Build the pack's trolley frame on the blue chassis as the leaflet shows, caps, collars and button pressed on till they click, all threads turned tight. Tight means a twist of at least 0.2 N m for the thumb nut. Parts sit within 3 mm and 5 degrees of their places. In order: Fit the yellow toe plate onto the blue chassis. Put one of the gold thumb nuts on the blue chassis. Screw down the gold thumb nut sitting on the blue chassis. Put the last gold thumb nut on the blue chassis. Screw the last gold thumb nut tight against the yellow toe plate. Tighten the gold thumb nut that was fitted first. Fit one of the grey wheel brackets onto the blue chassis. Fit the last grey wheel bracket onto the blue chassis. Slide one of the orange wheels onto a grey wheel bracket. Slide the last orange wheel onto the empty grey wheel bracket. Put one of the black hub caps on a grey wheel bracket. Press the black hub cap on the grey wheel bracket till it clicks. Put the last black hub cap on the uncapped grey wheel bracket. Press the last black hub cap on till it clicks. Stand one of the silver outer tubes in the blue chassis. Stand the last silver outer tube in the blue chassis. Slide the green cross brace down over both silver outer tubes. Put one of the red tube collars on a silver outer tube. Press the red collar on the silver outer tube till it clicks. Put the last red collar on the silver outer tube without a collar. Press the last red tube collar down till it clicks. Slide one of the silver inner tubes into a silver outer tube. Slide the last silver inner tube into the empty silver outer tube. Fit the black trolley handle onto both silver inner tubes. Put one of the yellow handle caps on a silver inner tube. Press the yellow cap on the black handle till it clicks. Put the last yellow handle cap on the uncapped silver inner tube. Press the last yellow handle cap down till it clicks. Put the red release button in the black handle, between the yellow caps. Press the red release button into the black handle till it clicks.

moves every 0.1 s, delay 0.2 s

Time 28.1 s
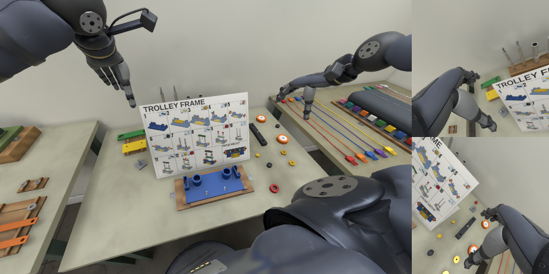C547 R574573354500600500451500587096t515488623i521606624m504606625r487607622l472604602e608499262 L443553343500600500549500413096t515512623i521394624m504394625r487393622l472396602e398527268 E471546

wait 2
R498499501501500502500
R494497503503499504500
R490494504505498506500e506507498
R487491506507498509500e508510497
R485488508509498512500e511514497
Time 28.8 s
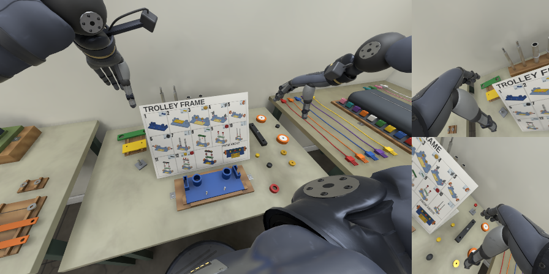C547 R572572355496600503451495587096t515488623i521606624m504606625r487607622l472604602e609501261 L443553343500600500549500413096t515512623i521394624m504394625r487393622l472396602e398527268 E471546

R483484510511497514500e513518497
R481480512512498516500e514521498
R480476514514499517500e515525499
R481472514516500518500e516528500
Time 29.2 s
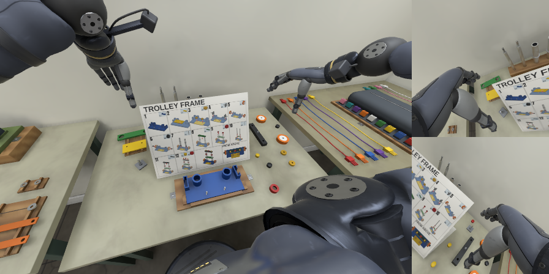C547 R565567359480597514450477584096t515488623i521606624m504606625r487607622l472604602e613507260 L443553343500600500549500413096t515512623i521394624m504394625r487393622l472396602e398527268 E471546

R483467514516501519500e517532501
R485464515516502520500e516534504
R487463515516503521500e514535508
R489462514515505521500e513536509
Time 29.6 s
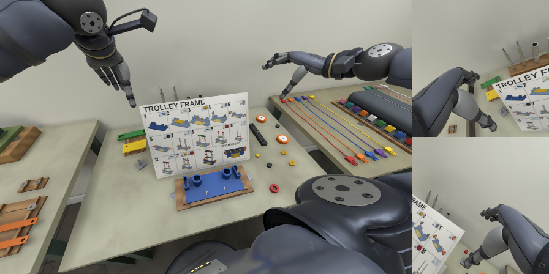C547 R556554366456583535460447575096t515488623i521606624m504606625r487607622l472604602e620518260 L443553343500600500549500413096t515512623i521394624m504394625r487393622l472396602e398527268 E471546

R491462513512507520500
R493465512509507518500
R493468511507507517500e505536522
R490473509504506515500e503534524
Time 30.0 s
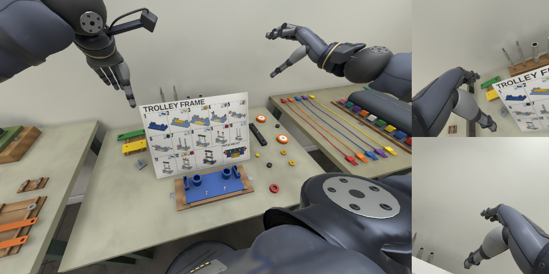C547 R550534374436553556489422561096t515488623i521606624m504606625r487607622l472604602e625533264 L443553343500600500549500413096t515512623i521394624m504394625r487393622l472396602e398527268 E471546

R486477506500504511500e500530527
R481481502497502508500e497527530
R475485497495499505500e494521532
R469488492494496501500e493515532
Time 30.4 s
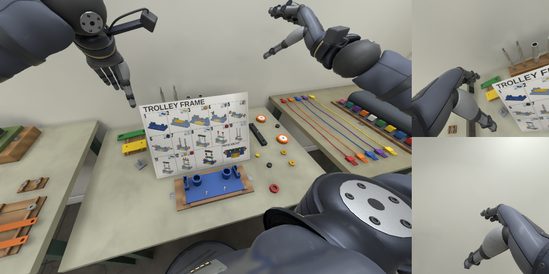C547 R546523377432538563508419558096t515488623i521606624m504606625r487607622l472604602e626547274 L443553343500600500549500413096t515512623i521394624m504394625r487393622l472396602e398527268 E471546

R464490486493493496500e490510533 Le500500500
R460493478493490492500e488504531
R459495471495487488500e488498529
R461499465495485484500e488494528
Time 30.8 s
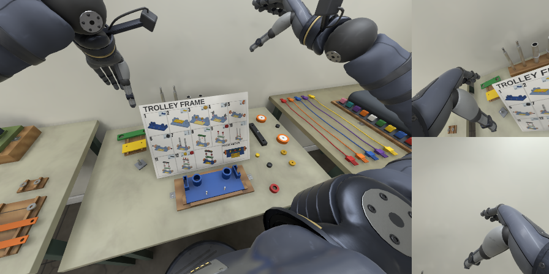C547 R531517372428545553504426567096t515488623i521606624m504606625r487607622l472604602e623554288 L443552343500600500549500413096t515512623i521394624m504394625r487393622l472396602e398527268 E471546

R466503462496483480500e487490526
R474508462497483477500
R483513464497483474500
R492517466496482472500e489484516 Le500501500
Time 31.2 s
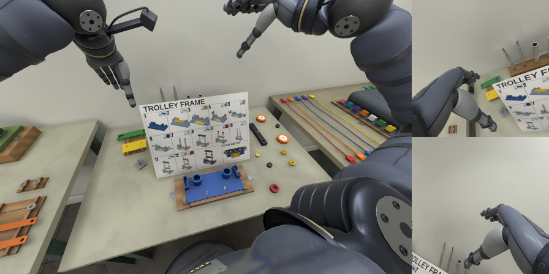C547 R515519356433566533469434569096t515488623i521606624m504606625r487607622l472604602e618552301 L443552343500600500549500413096t515512623i521394624m504394625r487393622l472396602e398527268 E471546

R501517469496481473500e491484511
R508517468496480472500e492482508
R512514472497481475500
R514510477498482479500
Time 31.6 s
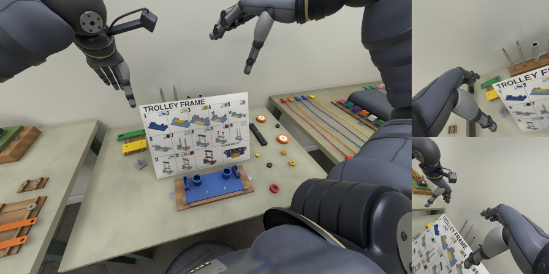C547 R514526343454587517435454560096t515488623i521606624m504606625r487607622l472604602e613546307 L443553343500600500549500413096t515512623i521394624m504394625r487393622l472396602e398528268 E471546

R515508480497483482500
R514505483497484485500
R513503485498486488500e497491501
R512502487499488490500
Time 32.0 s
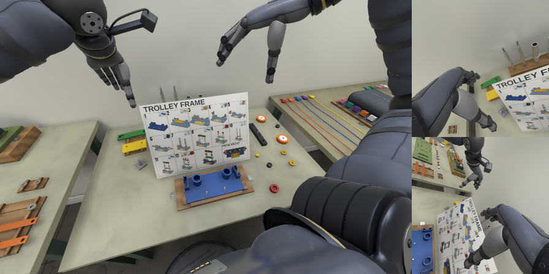C547 R521532331485599504408485537096t515488623i521606624m504606625r487607622l472604602e610541310 L443553343500600500549500413096t515512623i521394624m504394625r487393622l472396602e398528268 E471546

R510500490499491493500
R507500494499494495500
R503500497499496497500
R501500499
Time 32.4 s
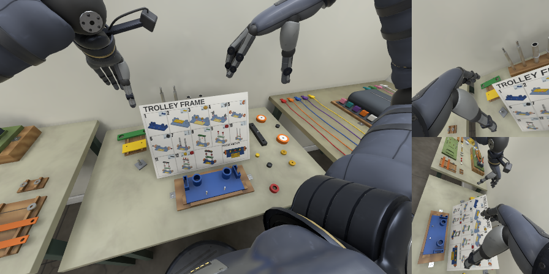C547 R527532326498600500402498522096t515488623i521606624m504606625r487607622l472604602e609538311 L443552343500600500549500413096t515512623i521394624m504394625r487393622l472396602e398527268 E471546

hold
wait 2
Ri501500500r500494501l500499501
Ri502500500m501500500r500467498l502482507
Rm502500500r502438474l505451500
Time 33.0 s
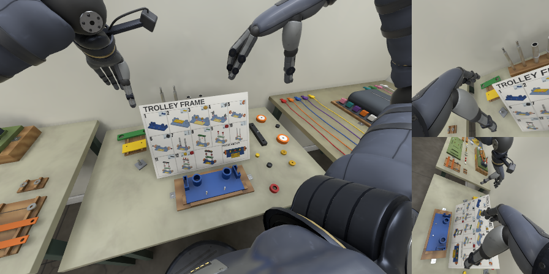C547 R527532326500600500402500519096t515488623i521606624m504606625r487607622l472604602e609537311 L443552343500600500549500413096t515512623i521394624m504394625r487393622l472396602e398527268 E471546

Ri502500500r502444453l507437474
Rr503468451l505456454
Rr502493471l503483458
Rr500499490l500499480
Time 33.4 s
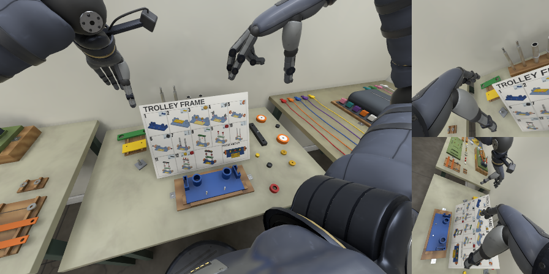C547 R527532326500600500402500519096t515488623i523605624m506606625r490542587l477545592e609537311 L443552343500600500549500413096t515512623i521394624m504394625r487393622l472396602e398527268 E471546

Rl501500496
R500498499r500500496l501501498 L500498500
R500492499r500501497l501500498e500491499 L500492500e500491499
R500484500r500500498e500483499 L500484499e500483499
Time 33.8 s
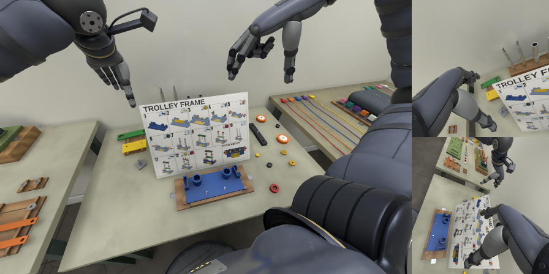C547 R527532326500600500402500519096t515488623i524605624m506606625r490540570l479538562e609537311 L443552343500600500549500413096t515512623i521394624m504394625r487393622l472396602e398527268 E471546

R500478499r500500499l500500499e499478501 L500478499e500479500
R500475499e498477501 L500475499e501478500
R500478500e499479501 L500478500e501480500
R500482500e500481500 L500482500e500482500
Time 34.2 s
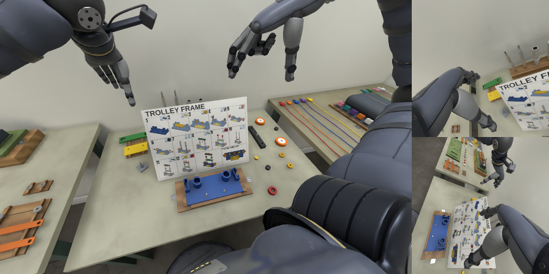C547 R527531325500600500402500519096t515488623i524605624m506606625r490540567l479539560e608538311 L443551343500600500549500413096t515512623i521394624m504394625r487393622l472396602e398528268 E471546

R500482500e500481500 L500482500e499482500
R500481500e500480500 L499481500e499481500
R500483500e501481499 L499483500e499481500
R500489500e502486499 L500489500e498485500
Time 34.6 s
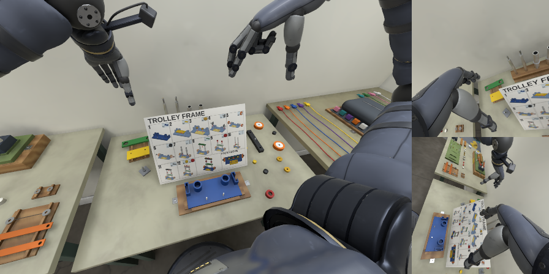C547 R527531325500600500402500519096t515488623i524605624m506606625r490540566l479539559e608537311 L443551343500600500549500413096t515512623i521394624m504394625r487393622l472396602e399528268 E471546

hold
R500500500 L500500500
hold
hold
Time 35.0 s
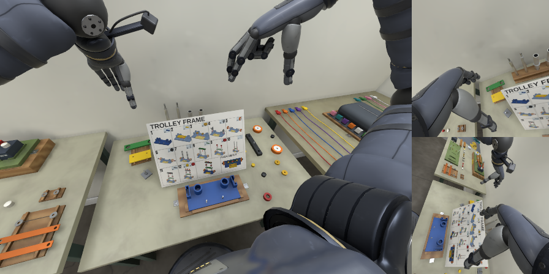C546 R528533326500600500402500519096t515488623i524605624m506606625r490540566l479539559e609538311 L443553343500600500549500413096t515512623i521394624m504394625r487393622l472396602e398528268 E471546

hold
B499500503
B497500512
B495500527
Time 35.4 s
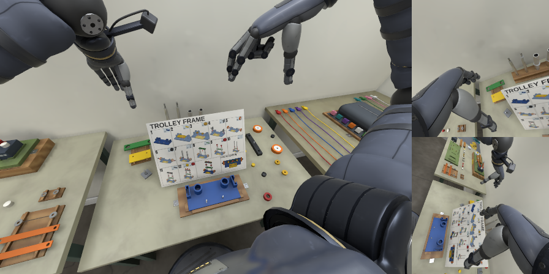C547 R528533325500600500402500519096t515488623i524605624m506606625r490540566l479539559e609538311 L443553343500600500549500413096t515512623i521394624m504394625r487393622l472396602e398528268 E471546

R498499499 B492500543
L497499498 B489499555
B486499564
L499499498 B485499569
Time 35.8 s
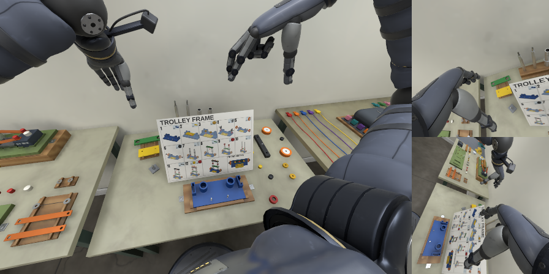C547 R527533325499600500402500519096t515488623i524605624m506606625r490540566l479539559e610538309 L443553343500600500549500413096t515512623i521394624m504394625r487393622l472396602e399528270 E471546

R500500499 B485499571
B485499570
B486499566
B488499559
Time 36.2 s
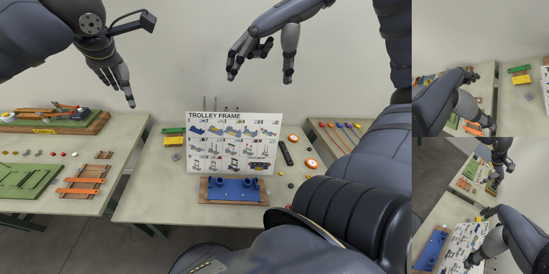C546 R527533326500600500402500519096t515488623i524605624m506606625r490540566l479539559e609538311 L442553343500600500549500413096t515512623i521394624m504394625r487393622l472396602e398528268 E471546

B490499549
R501500500 B492500536
R502500500 B495500521
L502500501
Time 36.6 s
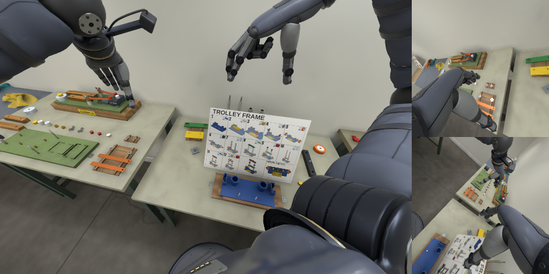C546 R527533326500600500402500519096t515488623i524605624m506606625r490540566l479539559e610538310 L442553343500600500549500413096t515512623i521394624m504394625r487393622l472396602e399528270 E471546

R502500501
hold
L500500500
hold
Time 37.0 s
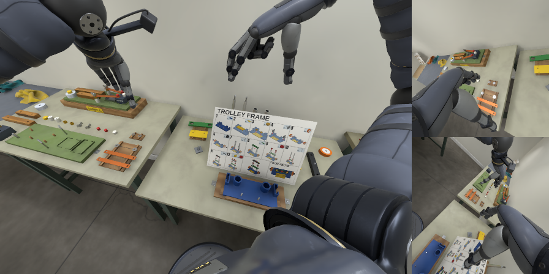C547 R527533325500600500402500519096t515488623i524605624m506606625r490540566l479539559e609538311 L443553343500600500549500413096t515512623i521394624m504394625r487393622l472396602e398528268 E471546

hold
L500500500
hold
hold
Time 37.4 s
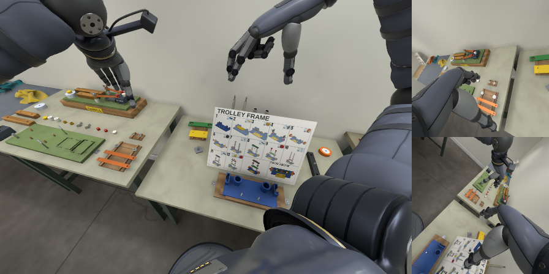C547 R527533326500600500402500519096t515488623i524605624m506606625r490540566l479539559e609538311 L443553343500600500549500413096t515512623i521394624m504394625r487393622l472396602e398528268 E471546

hold
E504502
E524514
E554531
E583548
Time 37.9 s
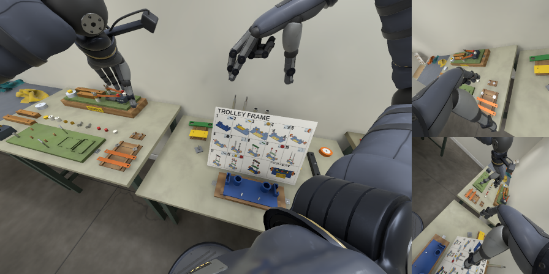C547 R528533325500600500402500520096t515488623i524605624m506606625r490540566l479539559e610538310 L444553344500600500548500412096t515512623i521394624m504394625r487393622l472396602e398528269 E472546

E597556
E589552
E561536
hold
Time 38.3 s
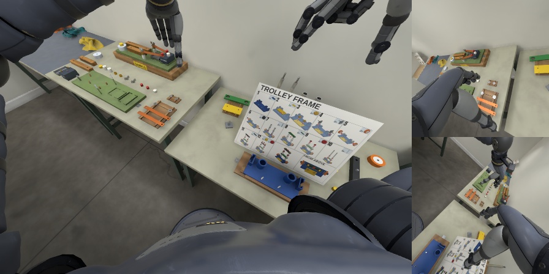C556 R554530315500600500412500547096t515488623i524605624m506606625r490540566l479539559e628534278 L478550356500600500521500402096t515512623i521394624m504394625r487393622l472396602e413524297 E488556

hold
hold
hold
hold
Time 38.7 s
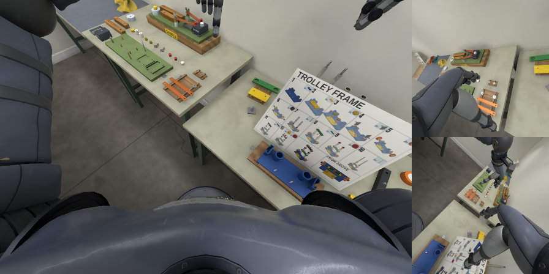C563 R570527304500600500423500564096t515488623i524605624m506606625r490540566l479539559e635532252 L505548360500600500501500400096t515512623i521394624m504394625r487393622l472396602e429522315 E500563

hold
R499511509500504500500t500502501i500496501m500497500
R499522520500509500500t500510501i500486501m500489500
R498532529500513500500t500511501i500486501m500488500
R497538534500516500500t500513501i500490500m500488500
R497541536500517500500t500505500m500495500
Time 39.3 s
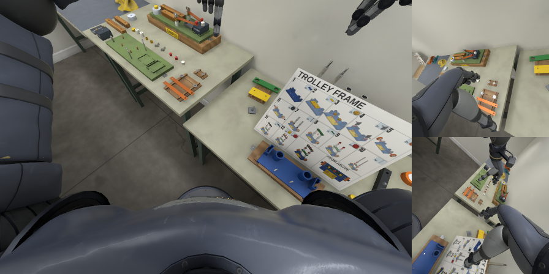C563 R570532308500600500428500569095t515491624i524600626m506603625r490540566l479539559e635534252 L505547360500600500500500400096t515512623i521394624m504394625r487393622l472396602e429522316 E500563

R497541536500517499500t500501500i500500499m500499500
R496541536501517499500t500510500i500495500m500496500r500501499l500500499
R495541537501516499500t500502500i500499500m500498500r500501500l500500501
R495541537501516499500t500510501i500496501m500495500r500500499l500500499e494495519
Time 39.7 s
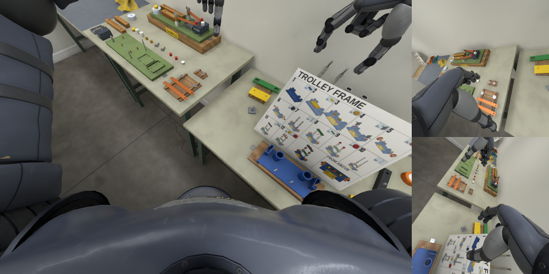C563 R569549323500600499446501584075t515501624i524590625m506592625r490540566l479539559e635536254 L505547360500600500500500400096t515512623i521394624m504394625r487393622l472396602e429522316 E500563

R496540537501517499500t500497500i500502500m501500500r500500501l500500501e493494521
R496540536501517500500i500502500e491496525
R496541537500516500500
R496541537500516499500m500501500
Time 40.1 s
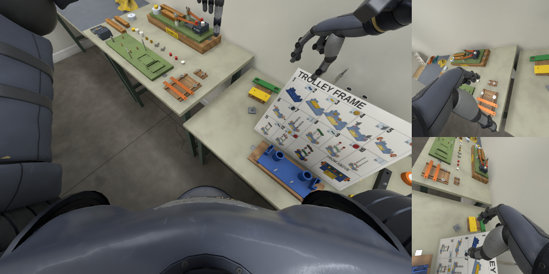C563 R567567339501600499469501595064t515508625i524587626m506588625r490540566l479539559e632534262 L505547360500600500500500400096t515512623i521394624m504394625r487393622l472396602e429522316 E500563

R496541537501516499500
R497541536501516499500
R498542536501517500500e480504534
R499542536502517500500
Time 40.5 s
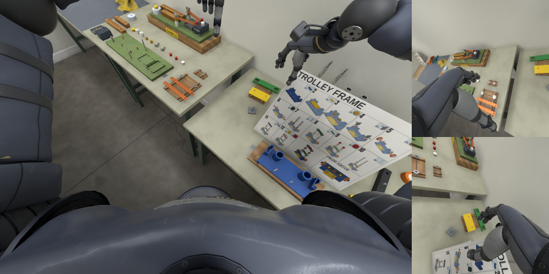C563 R565585355502600498492502600071t515504625i524590626m507590625r490540567l478539560e627535276 L505548360500600500500500400096t515512623i521394624m504394625r487393622l472396602e429522316 E500563

R500543535502517500500
R502544534501517500500
R504544533501517500500
R506544531501517500500e473518528
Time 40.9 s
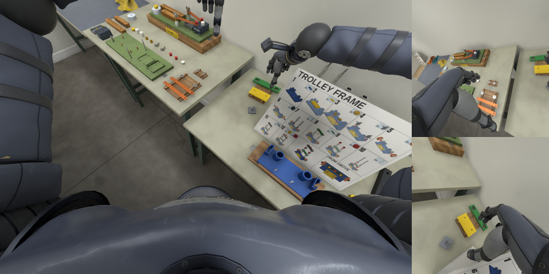C563 R565603370501600499516501599071t515504625i524590626m507590625r490540567l478539560e618538291 L505547360500600500500500400096t515512623i521394624m504394625r487393622l472396602e429522316 E500563

R508545530501518500500
R512545527501518500500
R514544523501518500500
R514534518501515500500r500500499
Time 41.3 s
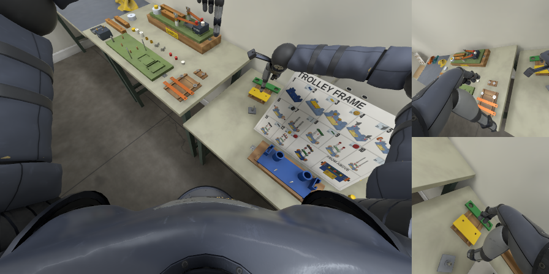C563 R567620382501600499537501593071t515504625i524590626m507590625r490540567l478539560e606547303 L505547360500600500500500400096t515512623i521394624m504394625r487393622l472396602e429522315 E500563

R511523511501510500500
R506511505501505500500
hold
R500499501
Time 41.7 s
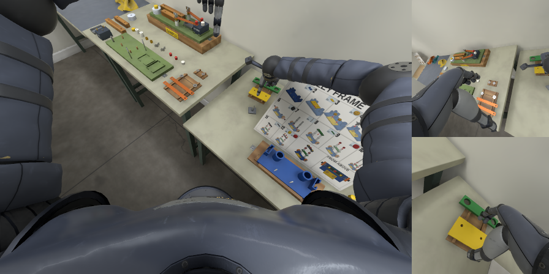C563 R573638391500600499559501581071t515504625i524590626m507590625r490540566l478539560e598557308 L505548360500600500500500400096t515512623i521394624m504394625r487393622l472396602e429522315 E500563

hold
R500501500
R500509500
R500517500e493506504
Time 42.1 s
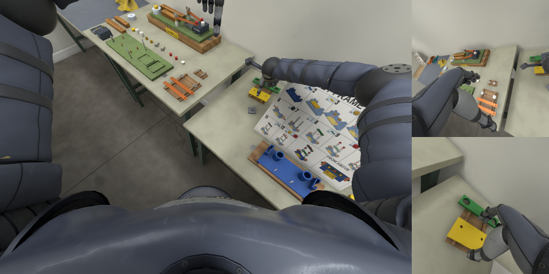C563 R573639392500600500560500580071t515504625i524590626m507590625r490540566l478539560e597558308 L505548360500600500500500400096t515512623i521394624m504394625r487393622l472396602e429522316 E500563

R500520500
R500517501501500499500
R500511500
hold
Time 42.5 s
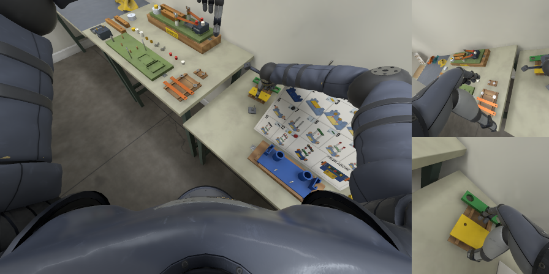C563 R573646392500600500560500580071t515504625i524590626m507590625r490540566l478539560e595560309 L505547360500600500500500400096t515512623i521394624m504394625r487393622l472396602e429522315 E500563

hold
Rt500503500i500497500m500496500
Rt500504500i500496500m500495500
Ri500496500m500495500
Rt500504500i500496500m500495500
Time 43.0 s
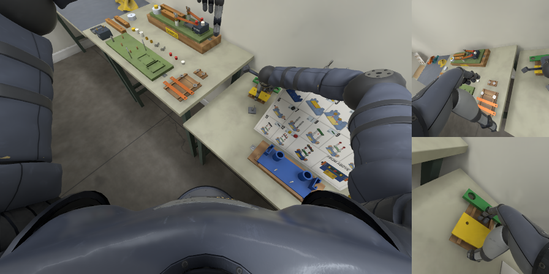C563 R573648392501600500560499580070t515504625i524589626m507589625r490540566l478539560e594562310 L505547360500600500500500400096t515512623i521394624m504394625r487393622l472396602e429522316 E500563

Rt500504500i500496500m500495500
Ri500495500m500495500
Rt500504500i500495500m500495500
Rt500504500i500495500m500495500
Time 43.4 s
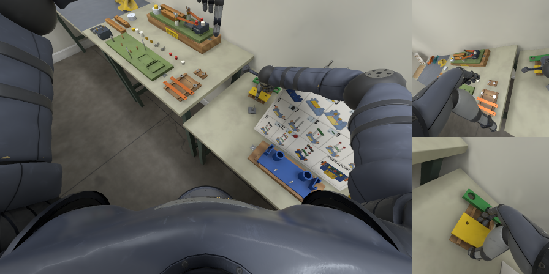C563 R573648392501600500560499580059t515509625i524584626m506583625r490540566l478539560e594562310 L505547360500600500500500400096t515512623i521394624m504394625r487393622l472396602e429522316 E500563

Rt500499500i500495500m500499500
Rt500501500i500499500m500499500
Rt500507499i500498499m500497499r500500499l500500499
Rt501514499i499496500m500494499r500500497l501500497
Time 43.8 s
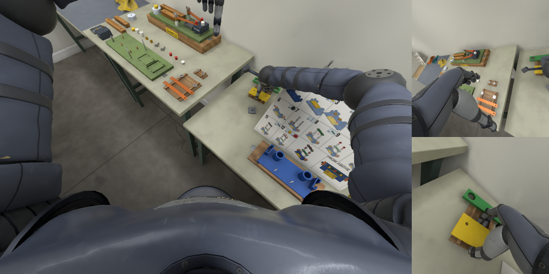C563 R573648392501600500560499580054t515510625i524578626m506579626r490540566l478539560e594562310 L505547360500600500500500400096t515512623i521394624m504394625r487393622l472396602e429522316 E500563

R500499500t501516498i499494499m500493498
R500493500r500500497l501501497
R500487500t500515498i500491499m499491498r500500497l501501497
R500485500
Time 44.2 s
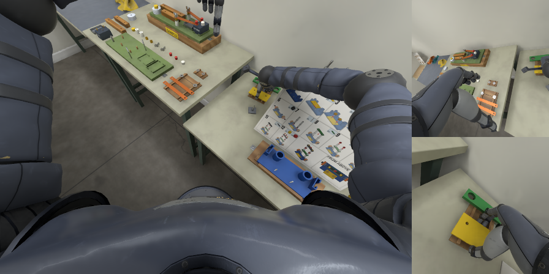C563 R573647392501600500560499580052t516512624i523579625m507579625r490540563l479539557e594562310 L505547360500600500500500400096t515512623i521394624m504394625r487393622l472396602e429522315 E500563

R500487499r500500497l500500498
R500491500i499492499r500500497l500500498
R500497500
Rr500501497l500501498
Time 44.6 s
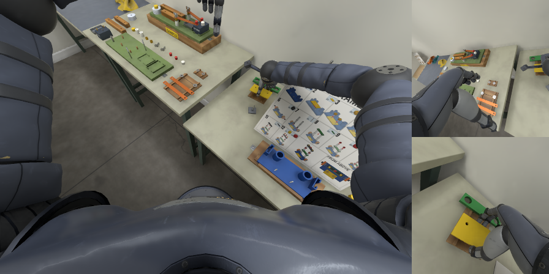C563 R573641392501600501560499580051t515512624i524578625m506578625r490540560l479540554e596559309 L505547360500600500500500400096t515512623i521394624m504394625r487393622l472396602e429522316 E500563

hold
R498499498
R490495492500498500500r499501499l500501499
R480490485500495500500
R471485478500492500500e508486496
